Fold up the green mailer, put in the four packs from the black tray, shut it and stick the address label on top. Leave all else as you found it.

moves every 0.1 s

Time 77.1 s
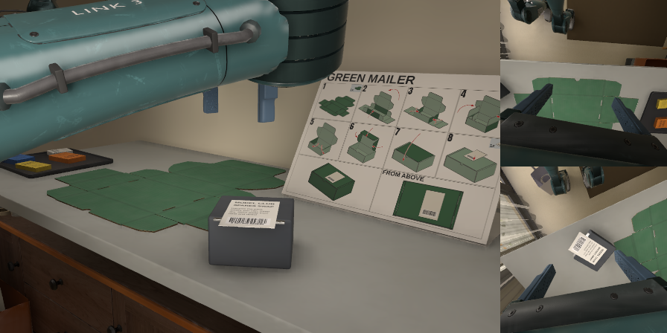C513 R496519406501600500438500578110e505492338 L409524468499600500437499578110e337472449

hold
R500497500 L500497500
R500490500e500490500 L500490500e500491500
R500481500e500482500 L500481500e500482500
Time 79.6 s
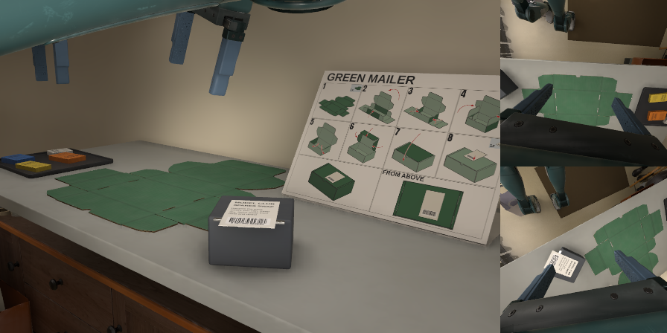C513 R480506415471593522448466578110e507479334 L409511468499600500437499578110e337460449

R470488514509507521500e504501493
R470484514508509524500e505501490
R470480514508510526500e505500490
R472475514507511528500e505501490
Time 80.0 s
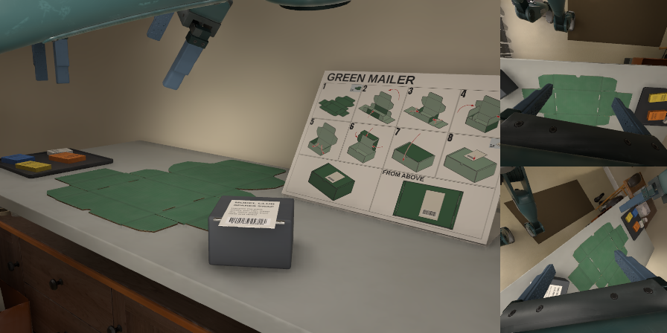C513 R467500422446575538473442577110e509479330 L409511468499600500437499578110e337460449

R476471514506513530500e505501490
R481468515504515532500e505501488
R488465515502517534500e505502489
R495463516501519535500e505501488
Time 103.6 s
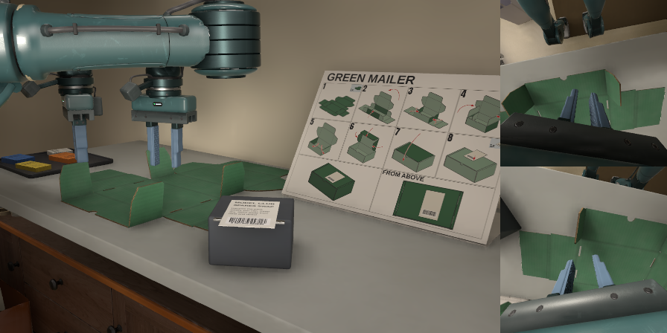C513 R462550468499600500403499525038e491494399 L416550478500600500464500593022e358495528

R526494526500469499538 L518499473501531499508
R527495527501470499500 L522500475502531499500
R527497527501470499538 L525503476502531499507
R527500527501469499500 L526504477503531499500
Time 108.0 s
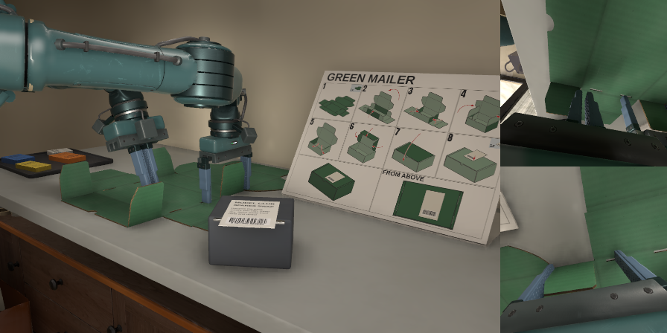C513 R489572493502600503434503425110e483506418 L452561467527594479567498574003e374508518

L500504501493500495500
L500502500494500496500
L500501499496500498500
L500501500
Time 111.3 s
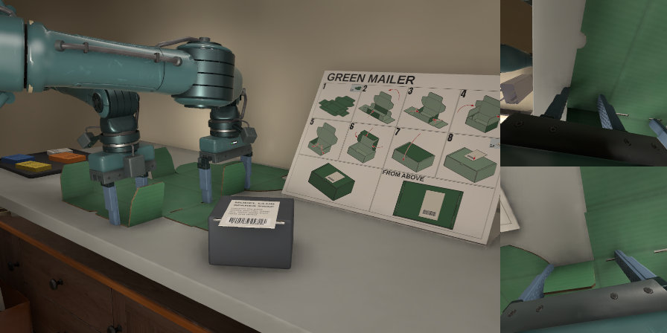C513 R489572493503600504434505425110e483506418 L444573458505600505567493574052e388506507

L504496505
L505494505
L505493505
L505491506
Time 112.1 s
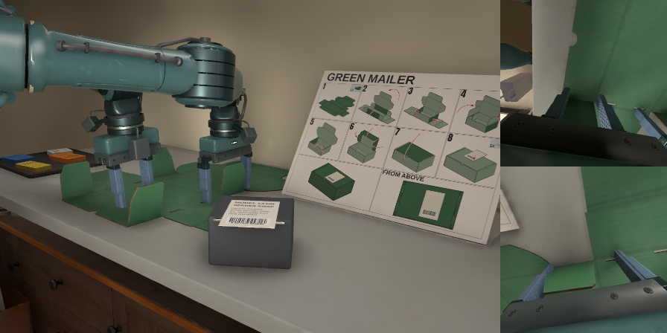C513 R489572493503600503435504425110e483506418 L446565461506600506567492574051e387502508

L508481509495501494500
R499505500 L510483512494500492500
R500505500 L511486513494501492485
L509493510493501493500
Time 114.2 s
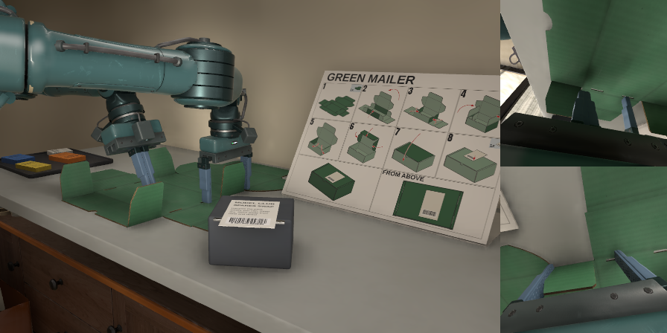C513 R489572493502600503434503425110e483506418 L452562467531591471567500574000e369512521

R499505499501501499500 L495502494506500505514e510490496
L491502488511500509529e520482491
L489502485514500510500
R499505499500501500500 L488502487514500511531
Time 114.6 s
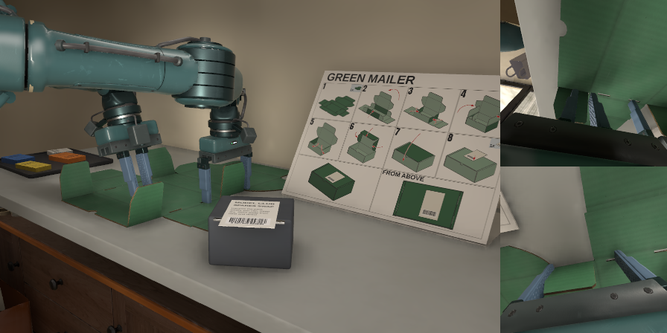C513 R489572493503600503434504425110e483506418 L448563463521597486567496574026e376507518

L488502487514499511500
R499505499 L489504487513499510520
L489514488511500509500
L490524489508500507500
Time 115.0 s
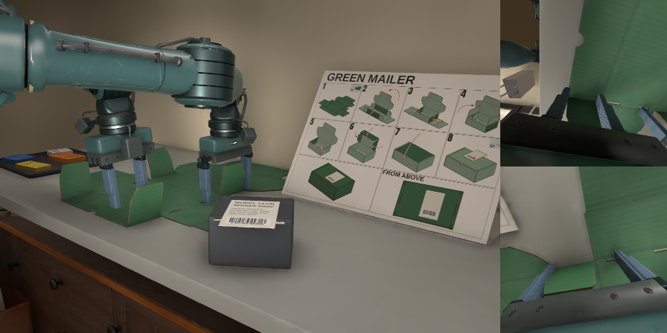C513 R489572493502600503433504426110e483506418 L443567458507600504567492573050e386503510

L494523493
L498516497
L500510500
L500506500500500500500
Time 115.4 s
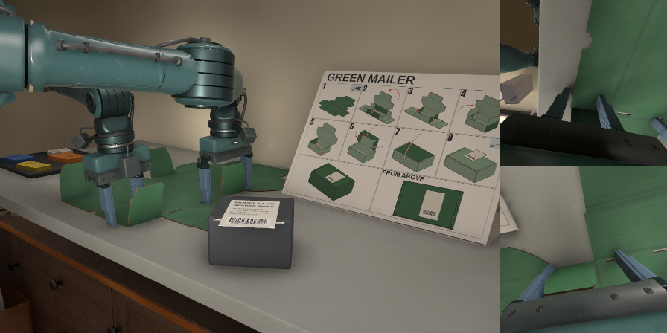C513 R489572493502600503433504426110e483506418 L442573456506600506567491573050e388506507

L502502502
L504501504
L508500509502500498500
L510500511503500497500
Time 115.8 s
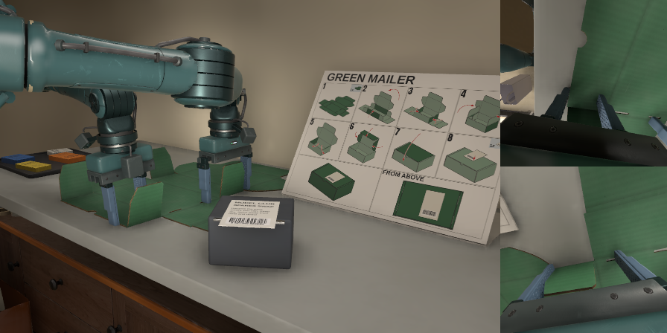C513 R489572493502600503433504426110e483506418 L443573458506600507568491573052e388506507

L508500510503500497500
L507499509504499496500
L506497508507499493500e502491499
L506494507511499490500e503485499
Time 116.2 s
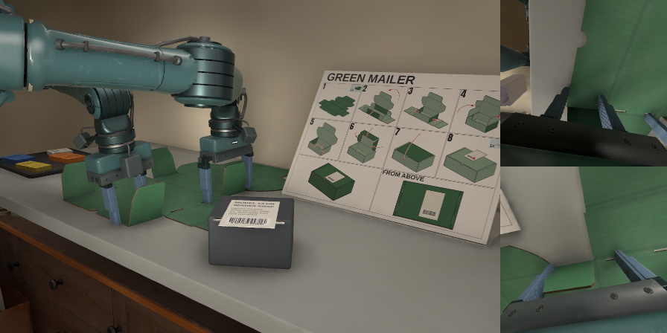C513 R489572494503600504433505426110e483506418 L444572458511599512567483572053e388505507

L505491506513499488500
L505488505513499488500
L505486506511499490500
L504488505507499494500
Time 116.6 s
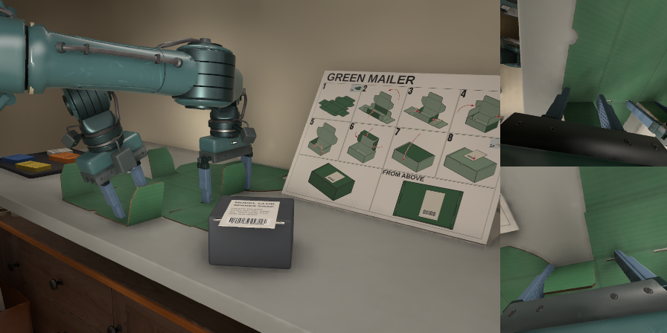C513 R489572493502600503433504426110e483506418 L445568460525593527562463569050e390499506

L501493501503500497500
hold
hold
hold
L490501486500500501496
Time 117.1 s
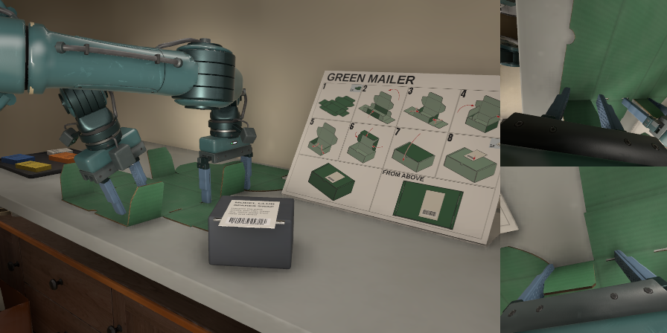C513 R489572493502600503433504426110e483506418 L445566460527592529562461568050e390498505

L481501473500500501493
L477502466499501501500
L480502468499500501497
L494502471
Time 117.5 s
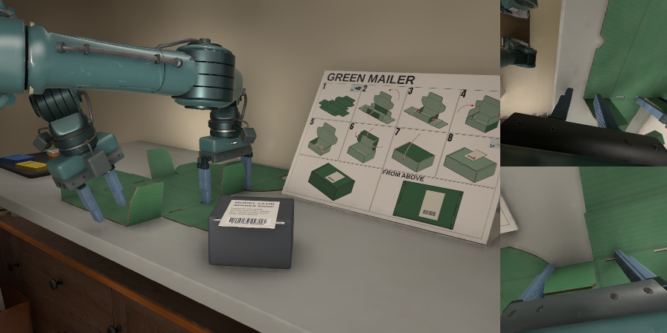C513 R489572493502600503433504426110e483506418 L437567448526593528562462568040e394500500

L510501477
L516501490
L513500504
L509499509501500499500
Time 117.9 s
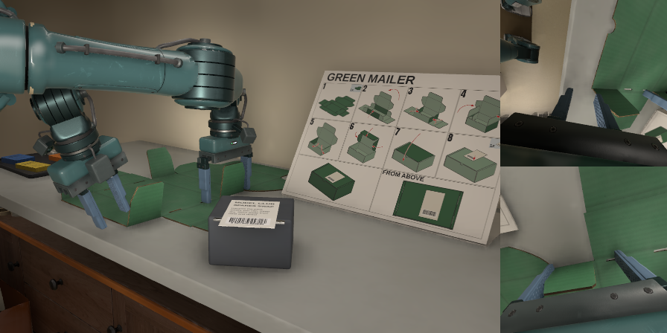C513 R489572493502600503433504426110e483506418 L441567443525593528562462569040e397501495

L507497508503500497500
L508495509505500496500
L509494511505500495500
L510493513506500494500
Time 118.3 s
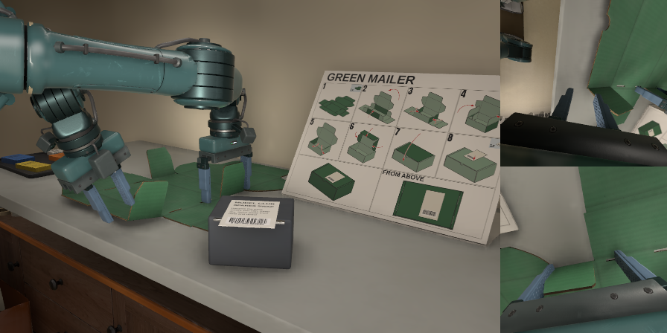C513 R489572493503600503433504426110e483506418 L443565445530590532561456566038e397499495

L511492515507499493500
L513492517508499493500e501487498
L515493518508499494500
L516494519508499494500
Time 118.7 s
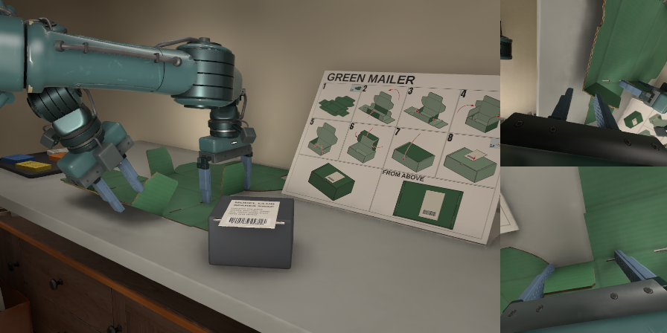C513 R489572493503600503433504426110e483506418 L447560449538583541556444561039e398494494

L516497519508499494500
L514499518507500494500
L512501516505500495500
L509503512
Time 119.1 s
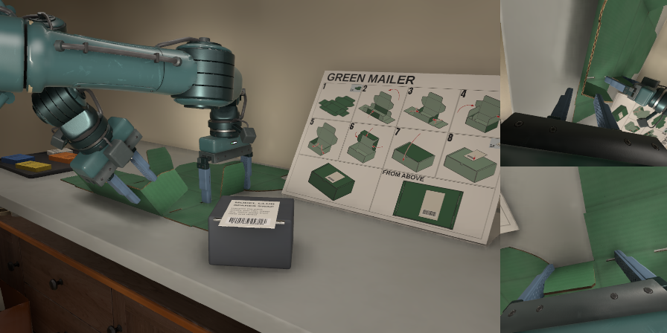C513 R489572493503600503433504426110e483506418 L453558455546575549550433555040e398492493

L506504508
L503505506
hold
hold
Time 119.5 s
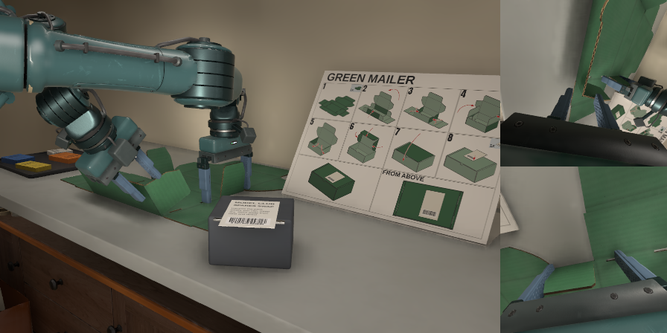C513 R489572493503600503433504426110e483506418 L454557456546574549550432554041e398491493

hold
L502501507
R500506500 L502496511
L500494513
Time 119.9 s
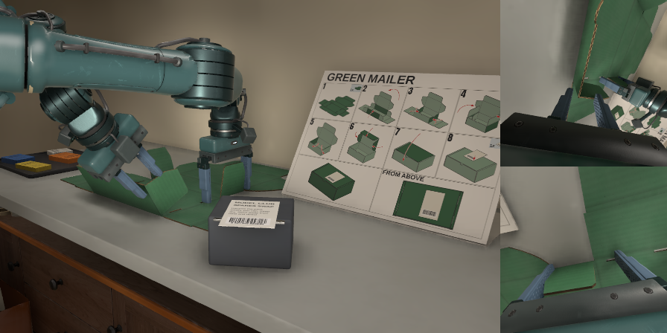C513 R489572493502600503433503426110e483506418 L454556459546574549550433555040e397491495

L497495513498500502500
L494498514493501504500
L493500515487503505497
L495502515480505508500
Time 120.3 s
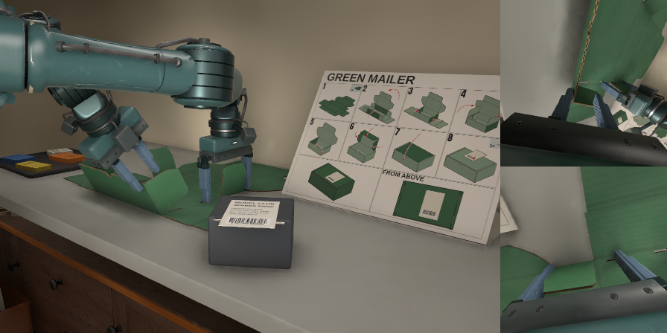C513 R489572494502600503433503426110e483506418 L451556463542583536556445562038e391490503

L498505514474505510493
Re501502497 L502507511471505510500e469517530
L504509509471504508488
L505509507474502506500
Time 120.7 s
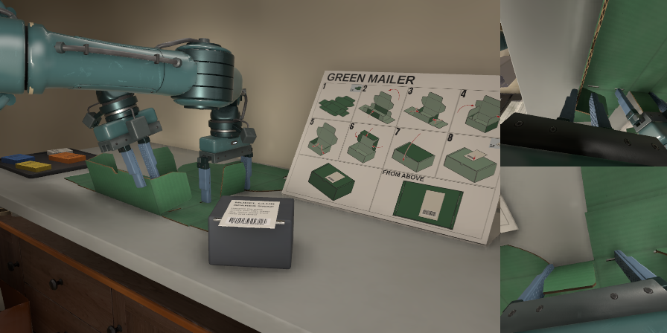C513 R489572494502600503433503426110e483506418 L452559466529596497566482573021e379497516

L504509506479501504486
L503508504485501500500
L503507504489500497488
L501505503491500496500
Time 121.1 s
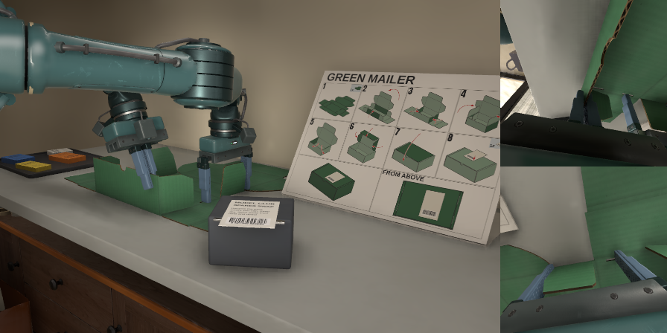C513 R489572494502600503433504426110e483506418 L452561467529593476568498573003e373506520

L501504503493500497500
L500504503496499498500
hold
hold
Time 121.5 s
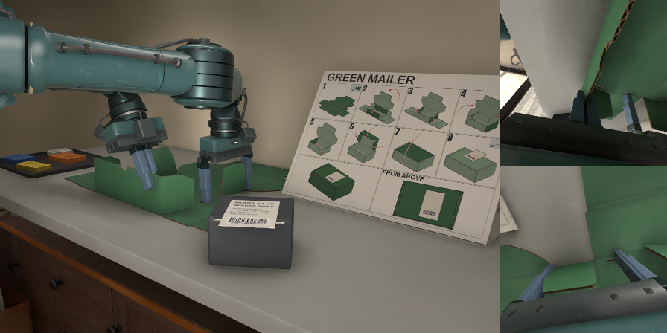C513 R489572494502600503433504426110e483506418 L453561467531591471569500573003e371508521

R501495500498500501500
R502487501497502502496
R499486500
R497491497499500500496
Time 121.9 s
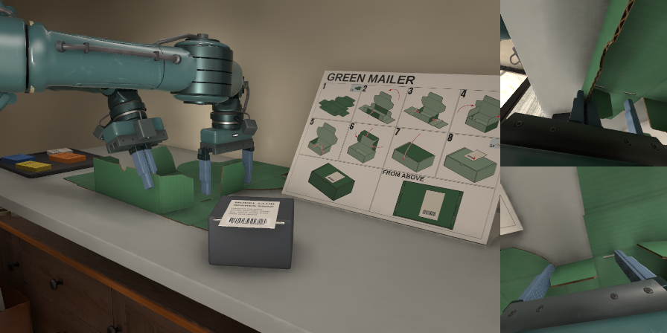C513 R489568493500600501431501427110e482505419 L453561467531590471568500573003e370509521

R497494496500500501500
R497494496
R496493496501500503497
R495491495501499503495
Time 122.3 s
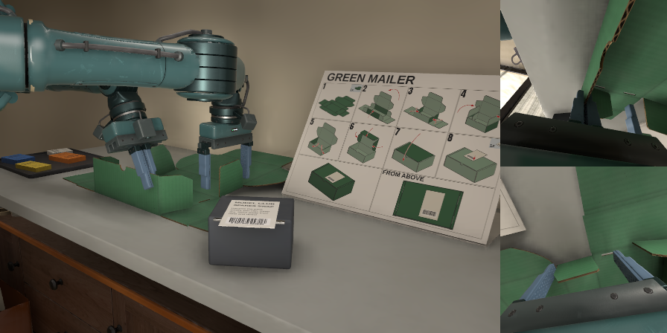C513 R488565492499600503431501428103e484503417 L452561467531590470569501573003e370509521

R493487493501499504500
R491485491502500504496 L501505502501498500500
R489485488502500505500e508492484
R487486485502499505496
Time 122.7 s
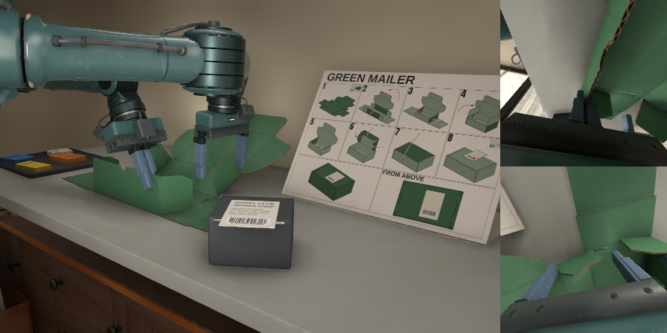C513 R485558489494600507431501427098e487501411 L452561467531590470568501573003e370508521

R485489484503500505500
R484493483503500506495
R484498481502499507500
R483501481501499506497
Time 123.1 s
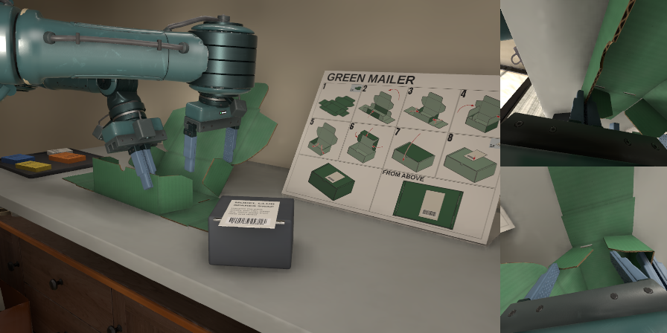C513 R479554483489598514432503427093e490500402 L452561467531590470568500573003e370508521

R483504481501500506500
R484507482501500506497
R487509484501500505500
R490510487500500504486
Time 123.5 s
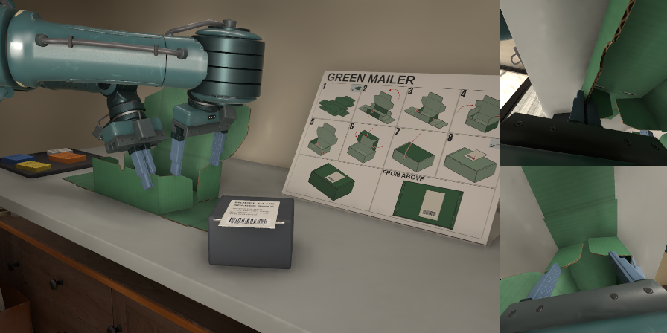C513 R473554476484597519431502427086e492502393 L452561467531590470568500573003e370508521

R493509492
R496507495
R498506497499499501494
hold
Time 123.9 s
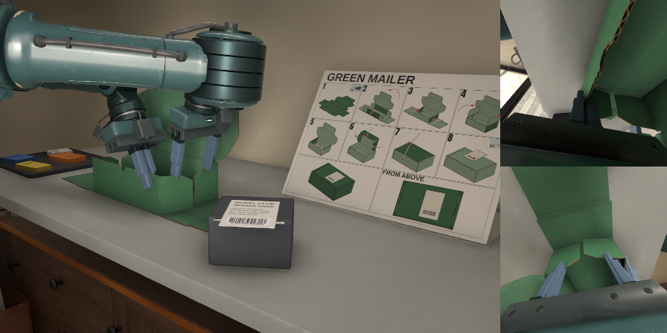C513 R472555475482596519432501427070e493503391 L452561467531590470568500573003e370508521

R500506500499500501500
hold
hold
hold
L501505503501499500514
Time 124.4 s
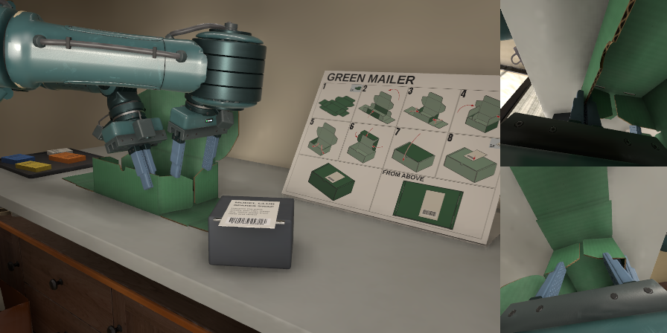C513 R472555475481596519431501427070e493503391 L452561467531590470568500573003e370508521

L501505503501499500511
L501503501
hold
L495487505
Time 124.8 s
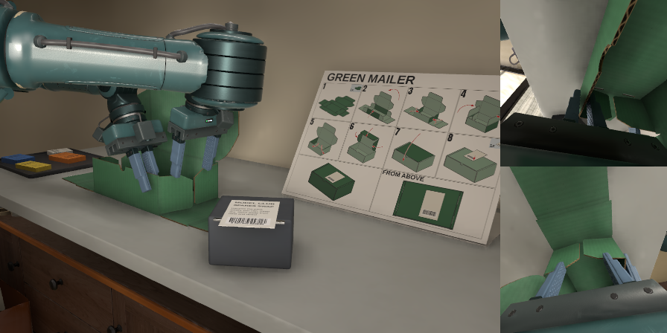C513 R472555475481596519431501427070e493503391 L452562467531591471568500574014e370508521

L487465514
L478458524500493503500
L471471533500481508500
R499507500 L468487539501471513496e472480513
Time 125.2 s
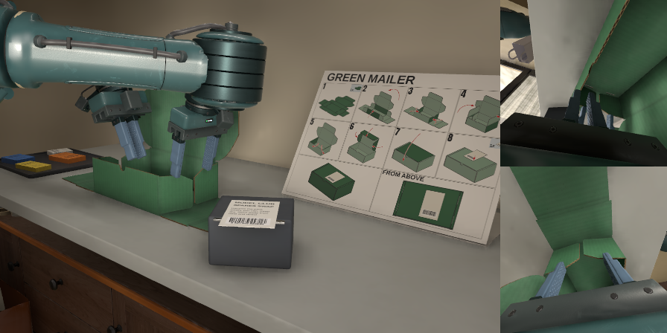C513 R472555475481596519431501427070e493503391 L442548479530593478553503585014e361500526

R497509502 L466495543501466514500e473480511
R496510503 L466498544501465515497
R495510504 L465499544501466515500
R494510504 L466498545502466515500
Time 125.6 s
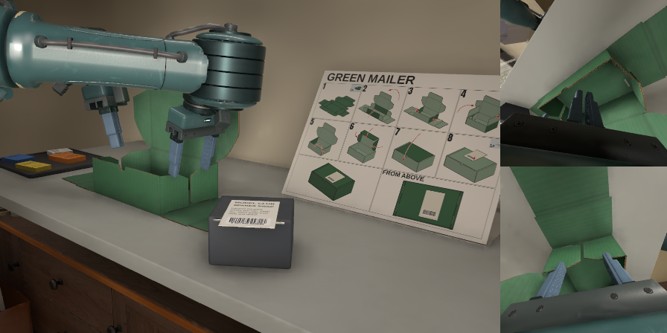C513 R471555476481596519431501427069e492503392 L428547497518598492504507600007e350494531

R495511504 L466499545502466515500
R495511504 L466500546501467514493e479490503
R495511504 L466503547501469512500
R495510503 L467510550501473508500
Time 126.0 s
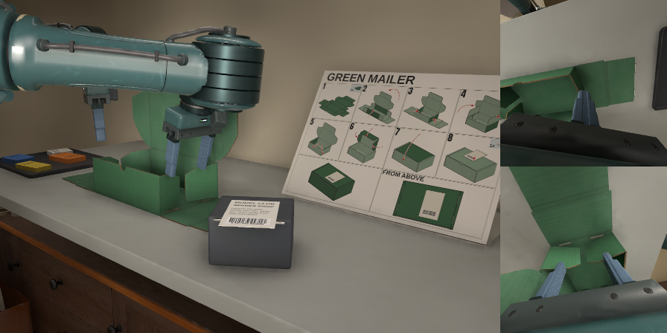C513 R469555478481596519431501427070e492504394 L414547516502600500457501590000e340490532

R497510502 L468518554500478504500
L469524557500481502500
L469525557500483501500e472509500
L473522550500485500500e477506499
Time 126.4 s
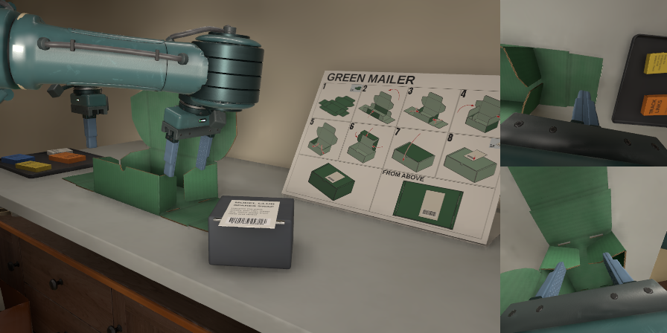C513 R468556478481596518432500427070e492504394 L400556540500600499434500575000e327494533

L479517537501489500500e484504499
L488511523501494500500
L495505511500497500500
L499502504
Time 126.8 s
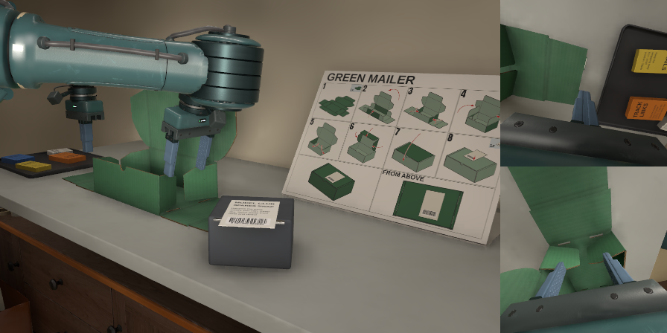C513 R468556478481596518432500427070e492504394 L396560548500600499428501569000e323496533

hold
L501501501
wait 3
L495520497
L491538495
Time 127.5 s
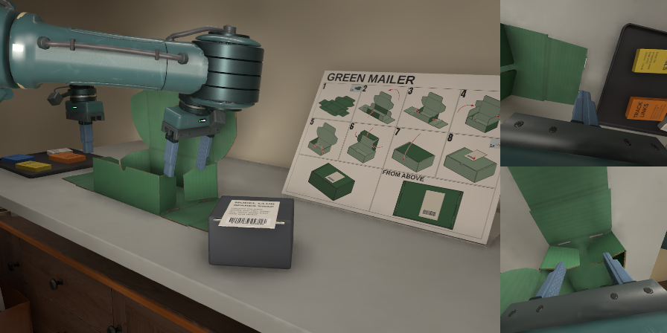C513 R468556478480596518432500427070e492504394 L395562548500600500428500569000e322497533

L492539496
L499525498
L506512496
L508503494
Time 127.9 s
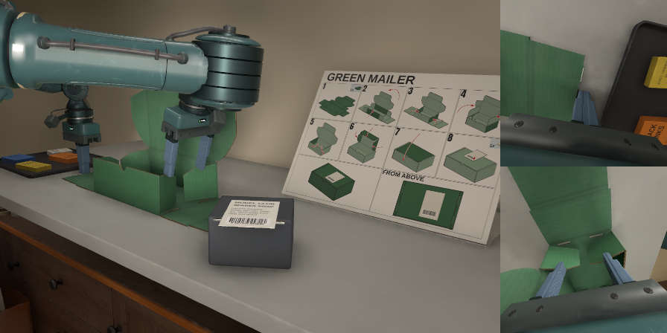C513 R468556478481596518432500427070e492504395 L393574546500600500428500569000e322502532

L509502493500501500500
L507501495
L507499495
L506496495
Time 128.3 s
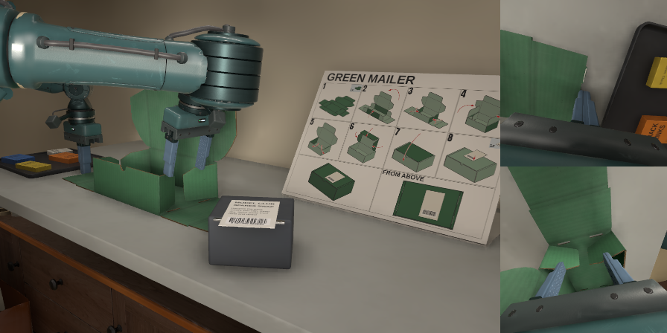C513 R468556478481596518432500427070e492504395 L394574545499600501428498569000e323501532

L507490495
L508483494498501498500
L510479492496501496500e497491500
L513477489495501494500e496489500
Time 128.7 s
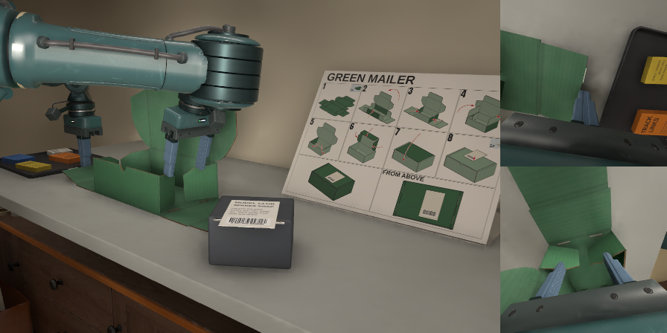C513 R468556478481596518432500427070e492504395 L395568545500600500428500569000e322499532

L519477484493500492500e498493500
L524479478491501491500
L530487472492501492500
L534498468494501494500
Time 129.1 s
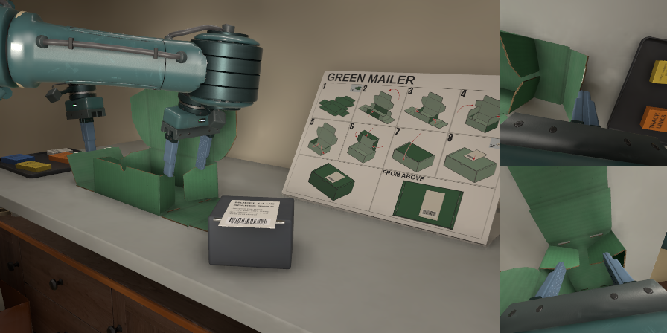C513 R468556478481596518431500427070e492504395 L402558538510599491429513569000e323497533

L531512471
L522517480499500499500
L501522500502500503500
L482525518506500507500
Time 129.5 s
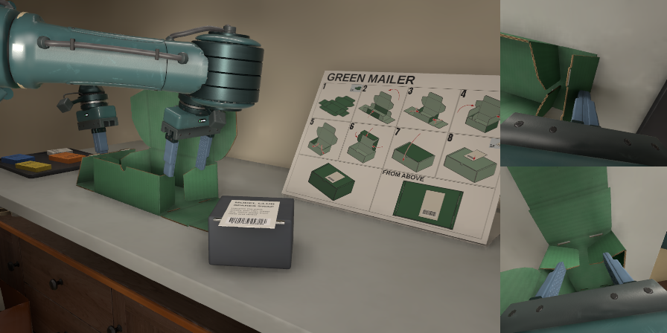C513 R468556478480596519431500427070e492504394 L410564530510599490429515569000e330500533

L482526518507500508500e501501500
L494524506506500507500
L507515495504500504500
L512508490
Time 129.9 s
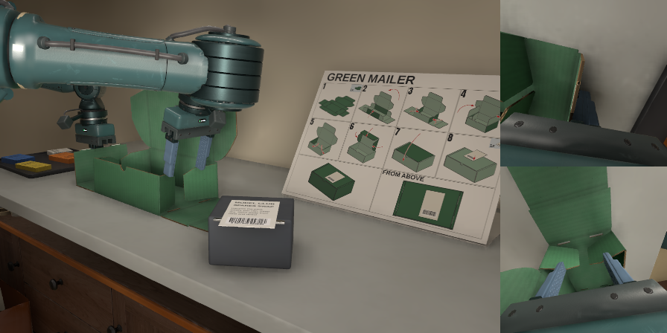C513 R468556478480596518431500427070e492504394 L407573533501600498428502570000e332501533

L509503493
L505502496
hold
hold
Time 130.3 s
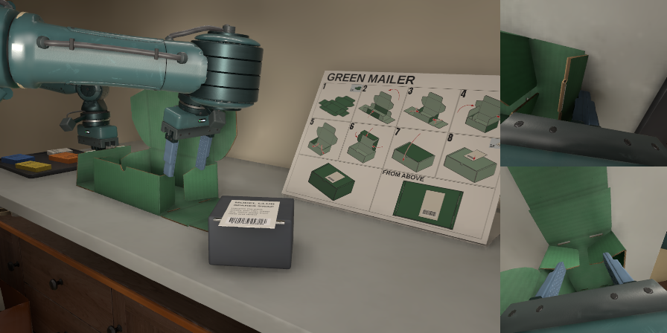C513 R468556478481596518431500427070e492504395 L408573532501600500428501569000e334502533

L504501497494501494500
L504499497489501488500
L504497497486501485500
L505494496486501485500
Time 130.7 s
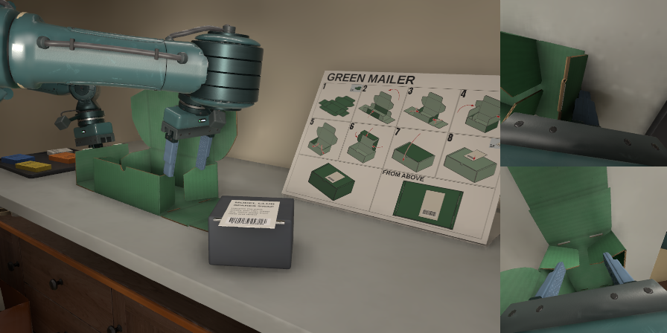C513 R468556478481596518432500427071e492504394 L408573532515598485430522568000e327504532

L506492496486500485500
L506490496487500485514
L507487496488501487510
L509483494490501489522
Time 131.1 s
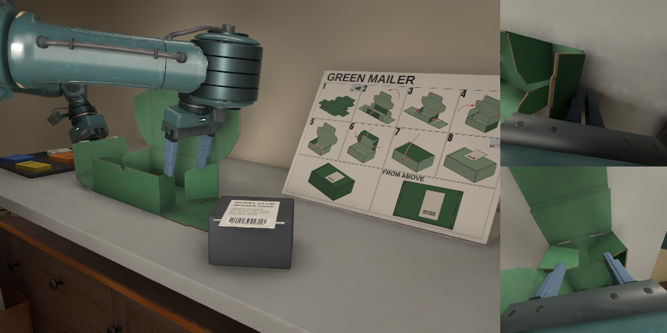C513 R468555478481596518431500427072e492504394 L408569532532589468435545562008e319507531

L514479488494501493500
L519477483497500496530e506492502
L528480474
L529488472499501500526
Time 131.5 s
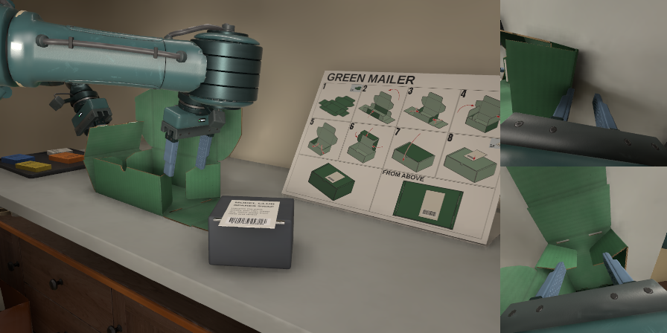C513 R468555478481596519431501427070e492503395 L415559526537586465438551560041e320504532

L518491482501501502500
L505489494503501504521
L505482494
L515479486501501500511
